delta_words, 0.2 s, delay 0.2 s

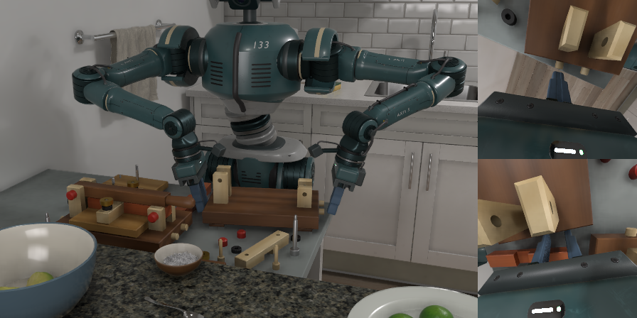R -94 511 1205, 23 97 -3, -14 1 -99, 28. L 218 507 1160, -25 97 2, 13 1 99, 0. Base. Camera 543, 0 31 95, 100 1 0

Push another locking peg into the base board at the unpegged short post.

R right 5 tipright 1 L left 10 tipleft 1 open 1 B500500500
